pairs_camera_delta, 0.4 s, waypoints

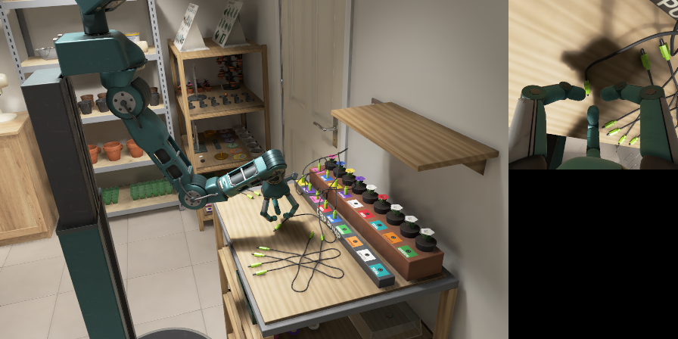R 87 163 1393, 17 91 38, 16 36 -92, 26, tips 0 -21 137, 18 10 136, -18 11 136. Base. Camera 808, -5 -90 -43

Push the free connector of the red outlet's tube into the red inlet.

position x=+7 y=+19 z=+21 rotation rx=-8.6 ry=-14.7 rz=-23.4 grip=+1 thumb thumb_x=+0 thumb_y=+0 thumb_z=+0 index index_x=+0 index_y=+0 index_z=+0 middle middle_x=+0 middle_y=+0 middle_z=+1
